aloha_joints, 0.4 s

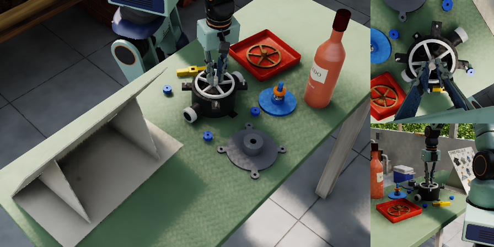R joints 55 25 10 112 -7 43 5, 337 -331 107, 0 -1 -100, -73 -69 1, 17. Torso joints 431. Camera 590 -1219 992, -23 60 -77, 93 36 0
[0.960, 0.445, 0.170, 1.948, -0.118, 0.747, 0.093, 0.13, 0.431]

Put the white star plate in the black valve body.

[0.957, 0.462, 0.166, 1.954, -0.123, 0.725, 0.096, 0.08, 0.431]
